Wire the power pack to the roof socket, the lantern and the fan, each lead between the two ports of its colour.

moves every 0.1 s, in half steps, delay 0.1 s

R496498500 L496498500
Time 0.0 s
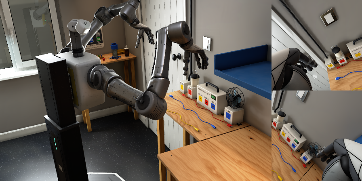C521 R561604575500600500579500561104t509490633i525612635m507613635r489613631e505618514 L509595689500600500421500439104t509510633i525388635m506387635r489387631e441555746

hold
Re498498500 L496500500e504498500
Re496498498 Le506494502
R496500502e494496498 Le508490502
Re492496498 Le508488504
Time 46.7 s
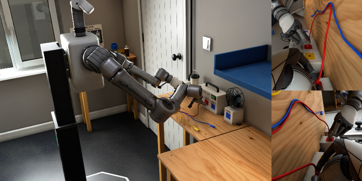C521 R595694663566571526464500593002t518539623i519565624m507549568r489546560e519647559 L579693711573565522463509592000t518461623i519437623m507452568r489454560e457636754

Rt500499500i499501500 Lt500501500i500499500
Ri499502500
Rt500499500 Li500499500
Rt500499500i500502500 Lt500500499i500499500
Rt499495499i499506499m500500501r500500501 Lt500504499i500495499m500500501r500500501
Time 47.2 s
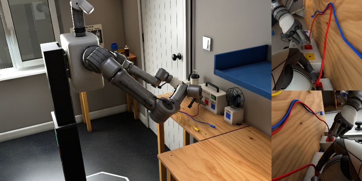C521 R595694663566571526464500593004t517538623i518567624m507549568r489546560e519648559 L579693711573565522463510593004t517463623i518435624m507452568r489454560e457636754

Rt498489499i499507500m500499506r500498505 Lt498509499i499492499m500501506r500502505
Rt499492499i499504500m500498508r500499506 Li499494500r500501506
Rt500497500m500499508r500499506 Lt499504500i499498500m500500507r500501506
Ri500498500m499500506r500499506 Lm500500506r500501506
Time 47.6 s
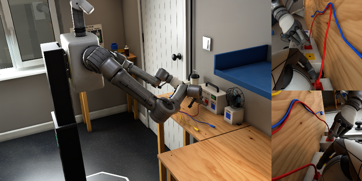C521 R595694663566571526464500593016t516529622i517574624m507547575r489545565e519647559 L579693711573565522463509593015t516471622i518427623m507453574r489455565e457636754

Lt500499500i500501500m500500505
R494488498m500500502r500499503 L494490498r500501503
R487472494 L487474496
R484462478500504500500m500500501 L478466497500496500500
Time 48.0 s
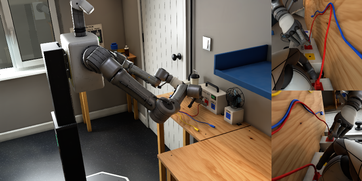C521 R595692663566571526464500593014t516529622i518572624m507547579r489543571e519647557 L578692710573565522463509592014t516471622i518428623m507453579r489457571e456635756

R484462457501510498500e479512468 L470470501500490500500
R490472445501520498500 L465480504502480501500
R495482444501530498500 L468486507502470501500
R498490447501536498500 L473492506502464501500
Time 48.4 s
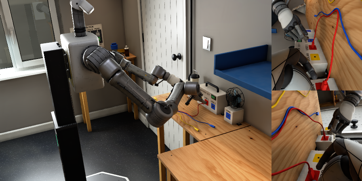C521 R592685653568570519474500597014t516529622i518572624m507547580r489543571e512652551 L572687711569565530453509588014t516470622i518428623m507453580r489457571e450639757

R499496449501538496500 L475496507503462499500
R501500450499540496500 L477498507503462499500e487546467
R502500453499540496500 L479498508504462501500e496538465
R502500454499540496500 L479500506504462501500e500536460
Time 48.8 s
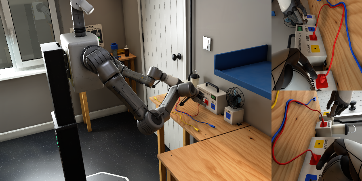C521 R593685642572569500501499600014t516530622i518572624m507547580r489543571e500662553 L567686714558565548431508572014t516470622i518428623m507453580r489457571e446648751

R502502454499540496500 L479502506502462501500
R502504454499540497500 L479502506502462501500
R503506457499540497500 L482502505504462501500
R502506459497540495500 L482504505503462503500
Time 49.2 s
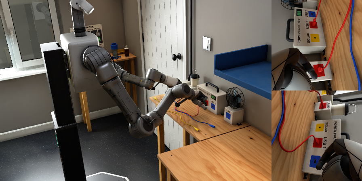C521 R594685631570568479529499596014t516530622i518572624m507547580r489543571e491670560 L562687716542565563414506551014t516470622i518428623m507453580r489457571e446655743

R503508457497540495500 L481504507501462503500
R503508457497540497500 L481506507502462501500
R502508459497540497500 L481506507504460501500
R505512458497540497500 L481510507503460503500
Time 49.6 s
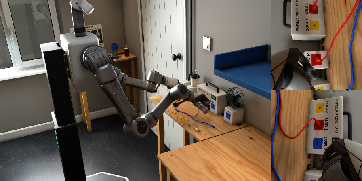C521 R594687621563567459555499583014t516530622i518572624m507547580r489543571e485674569 L557688718522565573403505526014t516470622i518428623m507453580r489457571e449660733

R505514458497540497500 L483510507501462503500e525510455
R504516459497536497500 L483512507501464503500e525506460
R503518463497534497500e508498513 L484514505501468503500
R504520468499526497500e516494497 L486518504501476503500
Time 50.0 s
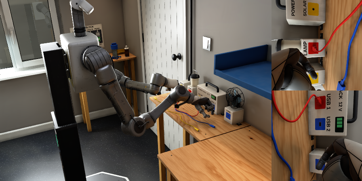C521 R595690611550565443576499565014t516530622i518572624m507547580r489543571e484675574 L553690720501565576400503498014t516470622i518428623m507453580r489457571e453662724

R504522474498514499500 L489522503502486501500
R500518485 L492518504
R497508495500502500500
hold
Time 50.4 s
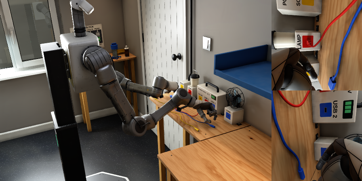C521 R596695606545564438582499557014t516530622i518572624m507547580r489543571e484675573 L551694721493564576401502490014t516470622i518428623m507453580r489457571e453663722

hold
hold
R498514499 L498516499
R498528499499498497500 L499530502499500502500
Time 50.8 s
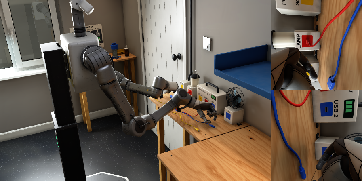C521 R596695606544564438582499557014t516530622i518572624m507547580r489543571e484675573 L551695721494564576401502490014t516470622i518428623m507453580r489457571e453663721

R498532499 L499534502
R499528497 L499528502
R498522499 L497522501
R498516499 L498514499
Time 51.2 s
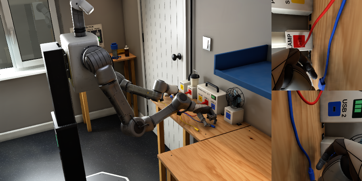C521 R596702606545564438582498558014t516530622i518572624m507547580r489543571e482676573 L551702721493564576401501490014t516470622i518428623m507453580r489457571e452664720

hold
R498502499 L498504499498500499500
Lt500500501
hold
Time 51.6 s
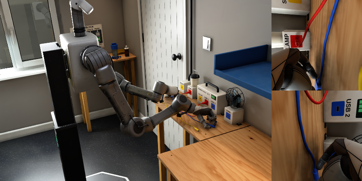C521 R596703606546564438582498558014t516530622i518572624m507547580r489543571e482676573 L551703721493564576401502490014t516470622i518428623m507453580r489457571e452664720

Rt500502500i500498500 Lt500499501i500501501
Rt501505500i501495500 Lt501496500i501504500
L497504501t501495500i501505500
Rt501505500i501494500 Li501505500
Rt501505500i501494499 Lt501495500i501505500
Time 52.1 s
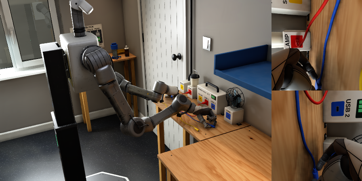C521 R596703606546564438582498558009t517533622i518570624m507547580r489543571e483676573 L551703721493564576401502490010t517468622i518430624m507453580r489457571e452664720

Rt501505500i501494499 Lt501495500i501506500
Rt501505500i501494499 Lt501495500
Rt501505500i501494500 Lt501495500i501506499
Rt501506500 Lt501495500i501507499
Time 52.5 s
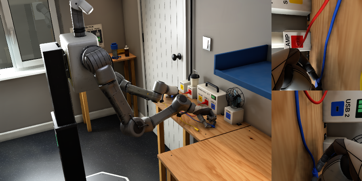C521 R596703606546564438582498558002t517537623i519564624m507547580r489543571e482676573 L551703721494564576401502490005t517464623i518432625m507453580r489457571e452664720

Rt501506500i501494500 Lt500498499i501504498
Rt500502499i500497498 Lt500494498i501507497m500500498r500500498
Rt501505497i501494496m500500498r500500498 Lt501491497i502510495m500500496r500500497
Rt501509496i502491495m500500496r500500497 Lt501491497r500500497
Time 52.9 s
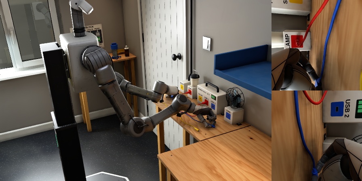C521 R596703606546563438582498558000t518539622i519563624m507547579r489543571e483676573 L551703721493564576401502490003t517463622i518434624m507453577r489457569e452664720

Rt501509497r500500497 Lt501491497m500500497r500500497
Rt500509497m500500497r500500497 Lt501491497m500500497r500500497
R497498501t500508497m500500497r500500497 L498498499t501491498m500500497r500500497
R497490501t500508497m500500497r500500497 L498492499t501492498m500500497r500499497
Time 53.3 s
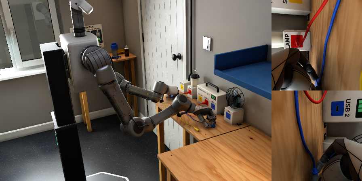C521 R596703606546564438582498558000t518540622i519562623m507547575r489543566e483676573 L551703721493565576401502490003t518462622i518434623m507453573r489457565e452664720

R498484499t501508497m500500497r500501497 L497484501t501492498m500500497r500499497
R496476499t500506498i500494498m500500497r500501497 L496480501t500494498i501506498m500500497r500499497
R490466499t500503499i500497499m500500497 L496478499t500497499i500504499m500499497r500499498
R480456496m500501498r500501499 L497478495500502500500m500499499r500499500
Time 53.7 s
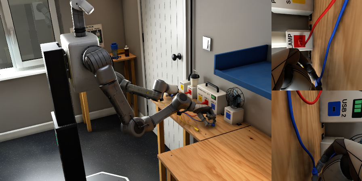C521 R595698606545564438582498558000t518540622i519563624m507547571r489544563e482676573 L551699721493565576401501490003t518463622i518434624m507452569r489455562e452664720

R459456489504506495500t500504499m500501500 L497474489500508500500m500500501
R436460484507512490500i500496498 L495470482500518500500t500496499
R414472479509516484500t501505498i501495498r500501500e438516472 L493472477500526500500e488494532
R404488478510518480500t500506498i501494498m500500499r500501499e432514458 L491474474502532501500
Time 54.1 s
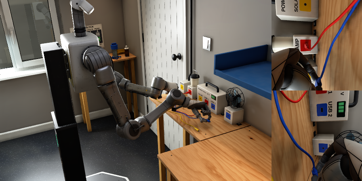C521 R583690603546564438585490552000t518540622i519563624m507548570r489545562e473679569 L551694718502565576400501502004t517463622i518434624m507452570r489455562e450664724

R407508477511520478500t500507498i501493497m500501498e420514469 L494476473501534503500i501505498m500500501r500500501
R414520479508520480500t500508497i501492496r500501499e417512482 L494478471499534502500i501504498
R428532484508516482500t501509497i502492496r500501499e435506480 L496478472499528502500
R443538486507514485500t501509497m500500499e461500471 L495480475500522500500t501495498i501505498
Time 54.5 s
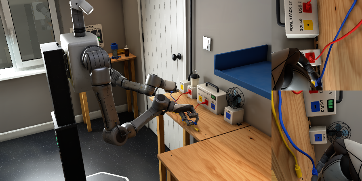C521 R565694598547562437588473539000t518540622i519562623m507549569r489547561e456681563 L551689711519564574403500525004t517463622i519434624m507452571r489455563e447662731

R465538491503508490500t501509497e481498479 L496484480500514500500t500496499i500504499
R485530495501504496500t501508497e492498493 L498488485
R494516498 L498492493498502499500
Rt500506498i500494498r500500499 L499496497
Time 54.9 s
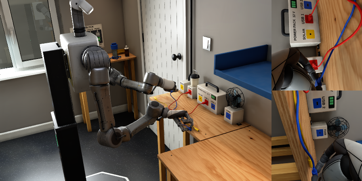C521 R561700597547561436588469535000t518540622i520562624m507549568r489547561e453680560 L551687708524564573405500532004t517463622i518434624m507452571r489455563e447661733

Rt500503499i500497499m500500501r500499500
Rm500499502r500499501
R498500499r500499502
R500506500m500499502r500499502
